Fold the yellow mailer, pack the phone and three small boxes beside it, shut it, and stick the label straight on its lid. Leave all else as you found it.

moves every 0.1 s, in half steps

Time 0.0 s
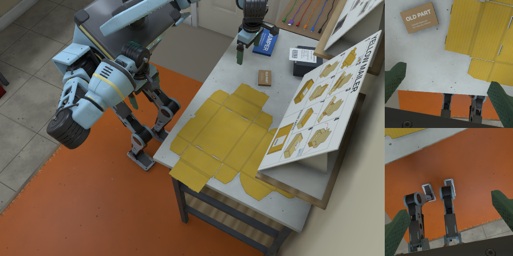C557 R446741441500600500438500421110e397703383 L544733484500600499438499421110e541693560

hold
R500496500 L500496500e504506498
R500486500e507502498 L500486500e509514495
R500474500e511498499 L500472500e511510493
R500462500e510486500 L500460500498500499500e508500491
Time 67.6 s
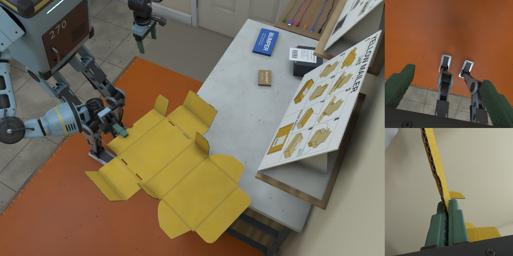C557 R431751407570483431488401512002e324742410 L441752522500600500453500412088e466690595

R582522573499478498500e563522528
R582524573499480498500e564522534
R580526574500480500500e563520540
R577528576500482500500e562518542
R574530575500484500500e562516547
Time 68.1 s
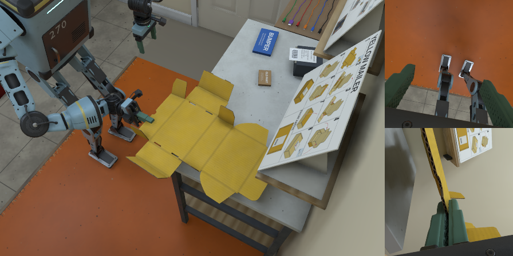C557 R453758426581482445485402510002e341747419 L441752522500600500453500412088e466690595

R574534575500484500500e563514551
R574534575500486500500e566512557
R568540576500490500500e565512567
R560538571500494500500e561510569
R538522545500496500500
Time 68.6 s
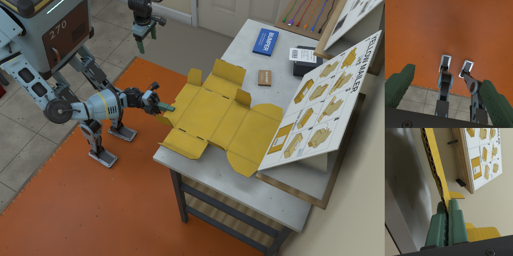C557 R471768446586482453485402509002e358750436 L441752522500600500453500412088e466690595

L500500500
R499500498
hold
R500502500
R500516500503500505500
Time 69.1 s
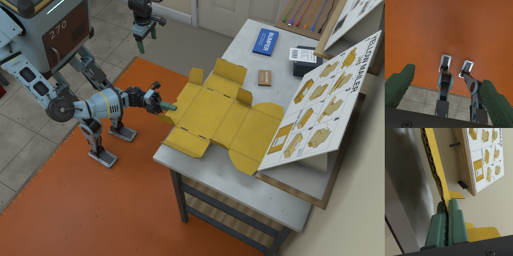C557 R471769446587483453485401508002e360751438 L441752522500600500453500412088e466691595

R500532500506500510500
R499542498507500512500
R500540500507500512500
R500530500508500514500
R501520502508500514500
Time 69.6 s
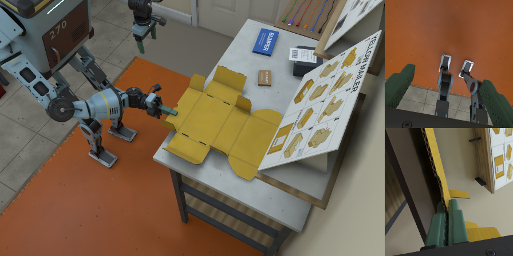C557 R471778446588497452498400501002e359752439 L441752522500600500453500412088e466691595

R500518500507500512500
R500518500507500512520
hold
R500504500
hold
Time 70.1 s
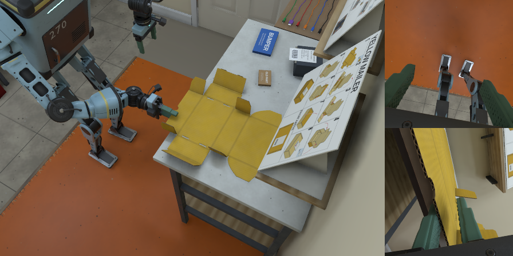C557 R471781446588505452504400498022e358752439 L441752522500600500453500412088e466691595

hold
hold
R497500502
R482500508
R465502516
R457502521
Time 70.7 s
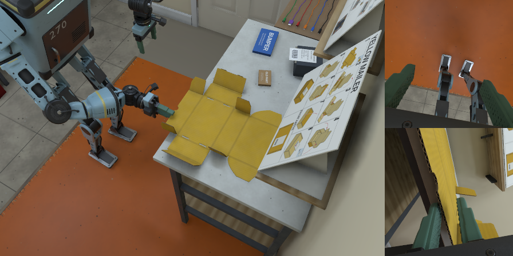C557 R467781448588505452504400497022e356754438 L441752522500600500453500412088e466691595

R458498523502500503500e472506488
R458486523513502522500e473498474
R457472521524502544540e478492467
R455464522530500554540e490486467
R456460524532498558540e507478473
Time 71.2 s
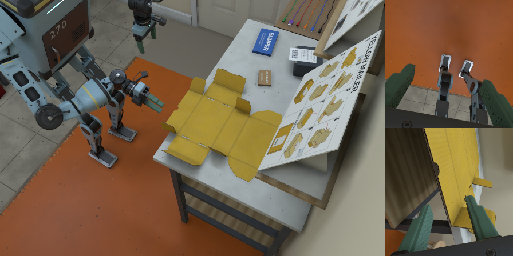C557 R454775454580540456535408480052e349753432 L441752522500600500453500412088e466691595

R458464523534498561540e526474480
R462470518534498561531e540472488
R464470514534498561500
R466466513534500561500
R464464514534500561500
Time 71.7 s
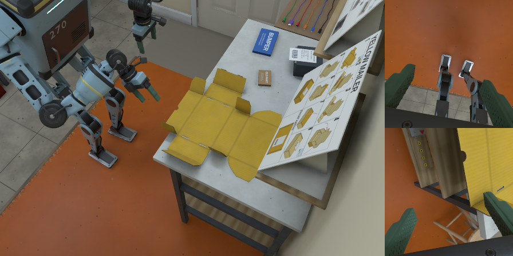C557 R445767458549583473573444461090e359746429 L441752522500600500453500412088e466691595

R464464514534498561500e559460510
R463460512533498560500e559444493
R465458511532500558500e555428479
R475468508524500544500e540438477
R490482503e520466486
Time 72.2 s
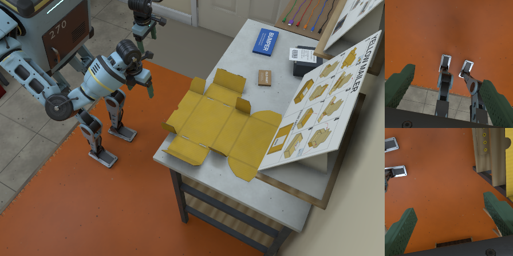C557 R436758461501600500589499454090e372732427 L441752522500600500453500412088e466690595

hold
hold
hold
Re501486490
R501500502e503466473
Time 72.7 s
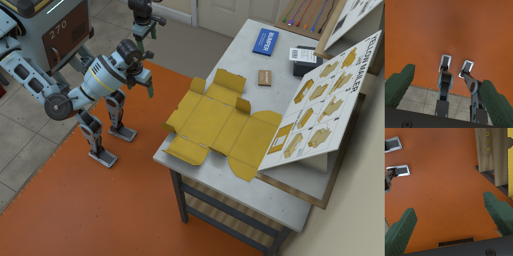C557 R436757461500600500589500454090e373730425 L441751522500600500453500412088e466691595

Re503450461
Re503444461
Re503440466
R500498500e503440470
Re505438474
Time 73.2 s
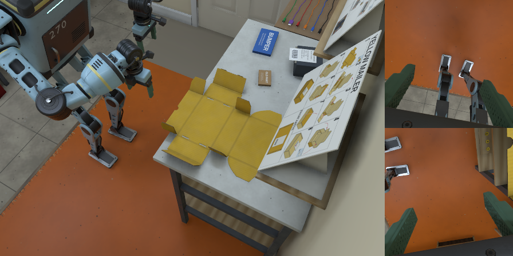C557 R436758461500600500588500453090e374715416 L441752522500600500453500412088e466690595

Re506436478
R501498502e506436483
Re506434487
Re507434491
Re507434496
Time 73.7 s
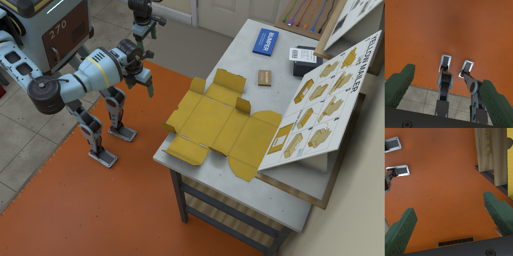C557 R436757461500600500588500453090e376698412 L441751522500600500453500412088e466690595

Re505452497
hold
hold
hold
hold
hold
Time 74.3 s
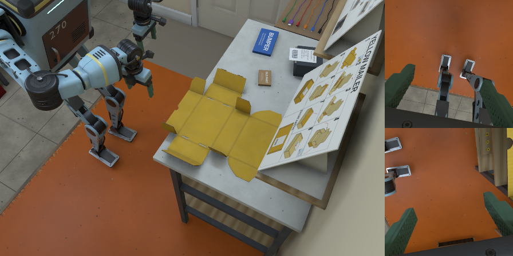C557 R436757461500600500588500453090e377692412 L441751522500600500453500412088e466691595

B505500500
B515500500
B528500501
B540500501
B551500502
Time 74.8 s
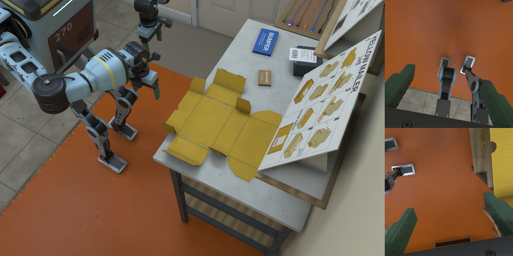C557 R444757456500600500589500453090e386692407 L450751517500600500453500412088e475691590

B558500502
B563500502
B565499502
B564499502
B561500502
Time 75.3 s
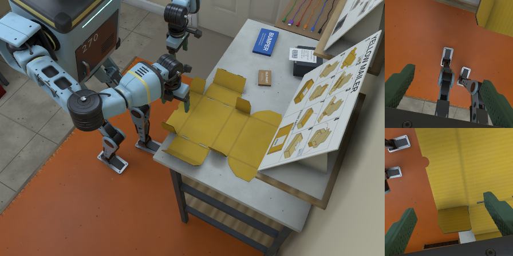C557 R474758439500600500589500454090e415692390 L479752500500600500454500411088e503691573

B556500502
R499498503 B548500501
B538500501
B526500501
B513500501
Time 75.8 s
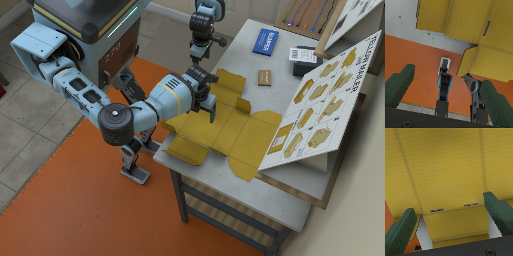C557 R495758428500600500589500455090e437692378 L500752489499600500454500411088e523691562

hold
hold
hold
hold
hold
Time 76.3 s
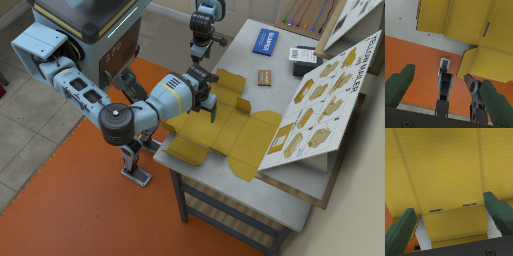C557 R495757428500600500589500455090e437692378 L500751489500600500455500411088e523691562

hold
hold
hold
hold
R495546496500502500500 L488524463498504501497
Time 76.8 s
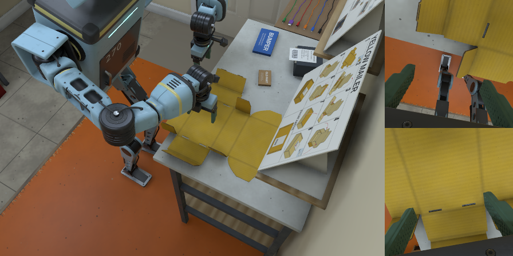C557 R496757428500600500589500455090e438692378 L500752489500600500455500411088e524691562

R491590492500504500500 L476552429495508503500
R488612486500506500500 L477580430
R492600486500506500500e492548502 L487586457497502499500
R494570494e496530505 L493560483
R498534501
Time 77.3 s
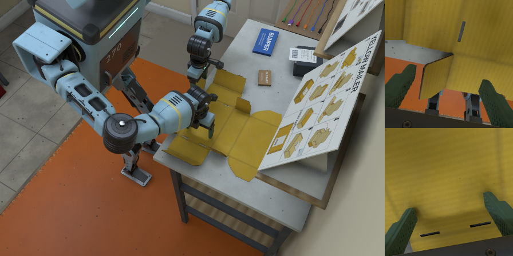C557 R493780425499600500587501451090e436704379 L496768476498600498451498413085e524702548

R500516500 L500500500
R497518499 L498500497497500502500
R497516499 L489488476488500507500
L478476457479500512495
L471476445470500517500e500506504
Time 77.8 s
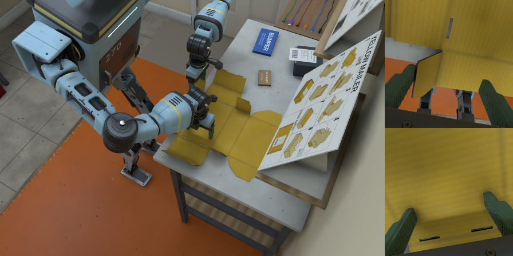C557 R494782426500600500587500451090e436705379 L494767473496600491451490413085e523702548

L468486444465500520495
L474512455463500521495
L481536467463500521500
L490552478469500518495
L494550485476500514500
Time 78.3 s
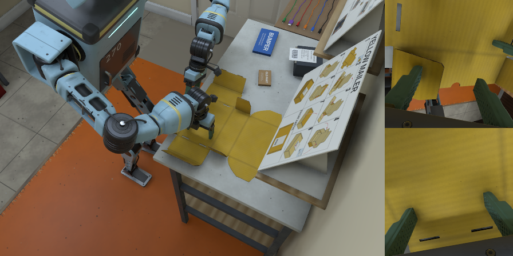C557 R494782426500600500587500451090e436705379 L488770461479590462456457421070e521712556

L498508492486500508495
L501460497496504500518
L501442497499526489500
L503444501500548479500e516450479
L505452502500558475500e515450471
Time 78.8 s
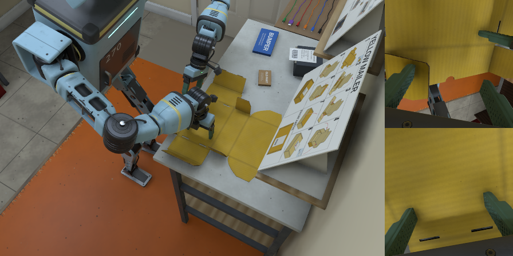C557 R494782426500600500587500451090e436705379 L487764460474587459441452435088e522708556

L511458499500562475500e512456468
L519470494500562475500e510466465
L532476487500562475500
L539490483500560475500
L545494479499560473500
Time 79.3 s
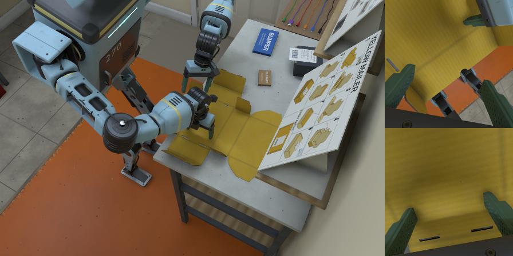C557 R494782426500600500587500451090e436705379 L493756458476593473407470480088e524699547

L549500477499562473500
L551502476499562473500
L551506476499562473500e498482460
L547512478500558475500e497484463
L542532481500548479500
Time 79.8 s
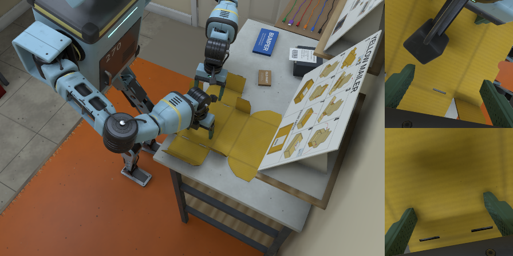C557 R494782426500600500587500451090e436705379 L504757453486597482405491530088e524695537

L532558484500534484500
L519586489500518491500
L507598496
L500580500
L502546499e495518496
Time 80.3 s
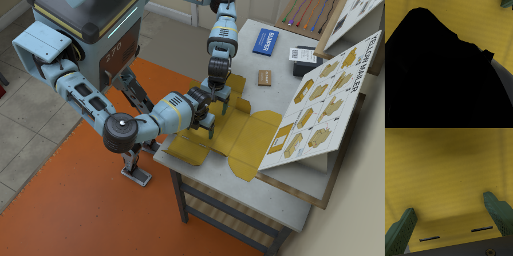C557 R494782426500600500587500451090e436705379 L510776450491599485413500549088e522705532

L502530499
L500528500
L500520500
hold
hold
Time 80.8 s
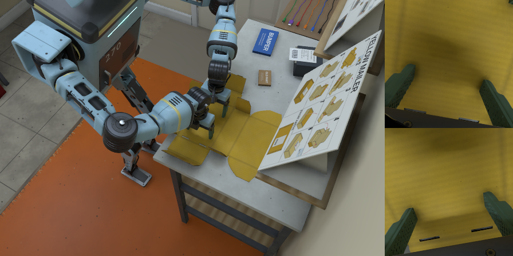C557 R494782426500600500587500451090e436705379 L510780450492599485413500549088e521706532

R497486499
R499456498500506500495
R511428487499530498500
R516422475500554500500
R522426469500564500500e495460487
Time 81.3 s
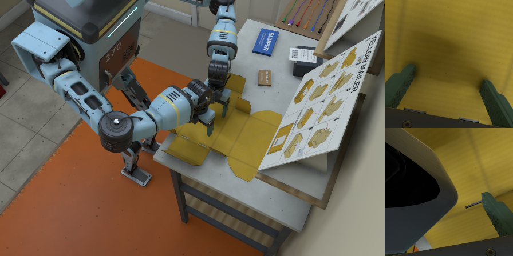C557 R495768422500600500571500430085e435699377 L510780450492599485413500549088e521706531

R524436466502568499500e497464490
R527456466503568501500
R527476466505568502500
R525490467505566502500
R528494464504566500500
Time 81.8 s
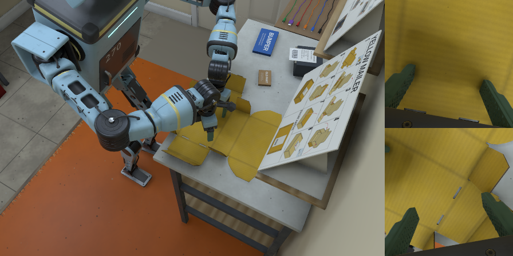C557 R501759414500600503522502403085e434695375 L510780450492599485413500549088e521706532

R530496464504568500500e500498500
R530498464506568499500e500498500
R528502468506566499500e500502500
R524512470505564502500e501508502
R522544478503546501500e505524509
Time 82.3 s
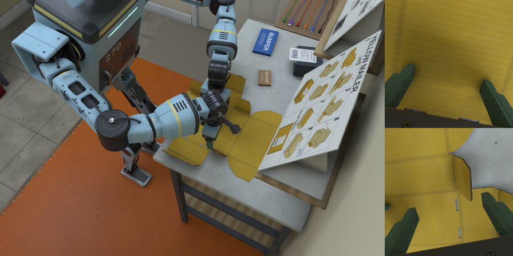C557 R508759406503600506461507408085e434695375 L510780450492599485413500549088e521706532

R522568490503524498500e508536514
R522546515510508494500
R526504538521502488495
R529488548528500484500
R527500544531500482495
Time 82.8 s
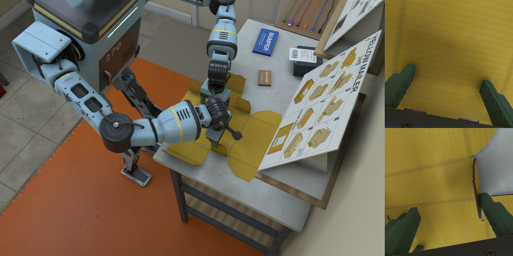C557 R515766413513597522452526416075e435702378 L510780450492599485413500549088e521706532

R524522535533500481500
R519542526533500481495
R512554516528500484500
R509548511521500488495
R506506506512500493500e492508498
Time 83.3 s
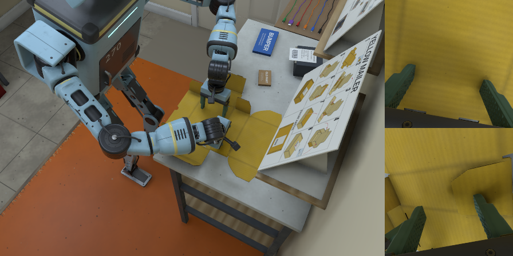C557 R518776418525586545458551425065e430715378 L510780450492599485413500549088e521706532

R504456502502496496525e500476488
R498426501491474496500e510456490
R488426500482452496500
R470438503476440495500
R448460506476438495500
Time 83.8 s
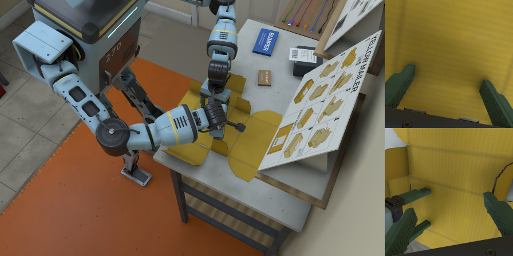C557 R513759419514591540489542410090e432705376 L510780450492599485413500549088e521706532

R427484509476440495500
R415498512476440495500
R407504514476438495500e468480472
R408504513476438495500e469478474
R408504513476440495500e473482476
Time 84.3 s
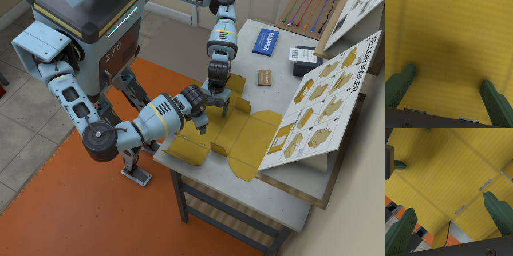C557 R492757423502597525538523410090e425700369 L510780450492599485413500549088e521706531

R408504513476440495500e475486480
R410504512476440495500e477484483
R415504512476440495500
R422520512479446496500
R434534510483454498500
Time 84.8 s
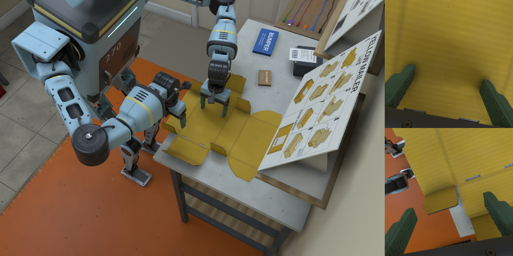C557 R467760427500600503583501444090e419697365 L510780450492599485413500549088e521706531

R462526506490474499500
hold
hold
R502502499501500502500
hold
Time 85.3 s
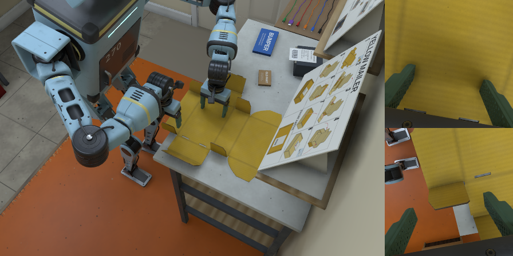C557 R463762427500600500587500451090e418698365 L510780450492599485413500549088e521706532

R502506499
R503528498 L498520501
R502552499 L498522501
R502564499499500503500
R503562498
